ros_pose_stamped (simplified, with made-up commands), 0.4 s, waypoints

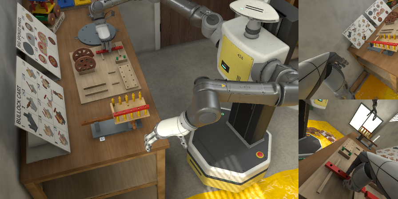R 562 -568 33, 1 4 -100, 18 98 4, 7, tips 16 34 134, 17 66 136, 7 47 80, -11 44 71. L 688 319 293, 0 0 -100, -86 52 0, 104, tips 9 10 133, 25 -112 135, 7 -113 135, -11 -113 131. Base. Camera 996 826 1174, -29 -60 -74, -88 47 -3
right_pose: {position: {x: 0.5625, y: -0.5681, z: 0.0329}, orientation: {x: 0.089, y: 0.996, z: 0.018, w: 0.005}}
right_gripper: {position: 0.0065}
right_thumb: {thumb_x: 0.0157, thumb_y: 0.0336, thumb_z: 0.1344}
right_index: {index_x: 0.0166, index_y: 0.0660, index_z: 0.1358}
right_middle: {middle_x: 0.0068, middle_y: 0.0466, middle_z: 0.0802}
right_ring: {ring_x: -0.0106, ring_y: 0.0438, ring_z: 0.0712}
left_pose: {position: {x: 0.6883, y: 0.3190, z: 0.2933}, orientation: {x: -0.492, y: 0.871, z: 0.001, w: 0.002}}
left_gripper: {position: 0.1037}
left_thumb: {thumb_x: 0.0088, thumb_y: 0.0100, thumb_z: 0.1331}
left_index: {index_x: 0.0249, index_y: -0.1124, index_z: 0.1349}
left_middle: {middle_x: 0.0065, middle_y: -0.1126, middle_z: 0.1353}
left_ring: {ring_x: -0.0113, ring_y: -0.1132, ring_z: 0.1313}
base: {forward: 0.0000, left: 0.0000, turn_left: 0.000}

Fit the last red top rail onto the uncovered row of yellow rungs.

right_pose: {position: {x: 0.5621, y: -0.5678, z: 0.0336}, orientation: {x: 0.093, y: 0.995, z: 0.019, w: 0.005}}
right_gripper: {position: 0.0000}
right_thumb: {thumb_x: 0.0179, thumb_y: 0.0572, thumb_z: 0.1260}
right_index: {index_x: 0.0211, index_y: 0.0425, index_z: 0.1264}
right_middle: {middle_x: 0.0068, middle_y: 0.0466, middle_z: 0.0772}
right_ring: {ring_x: -0.0106, ring_y: 0.0438, ring_z: 0.0682}
left_pose: {position: {x: 0.6882, y: 0.3189, z: 0.2934}, orientation: {x: -0.491, y: 0.871, z: 0.000, w: 0.001}}
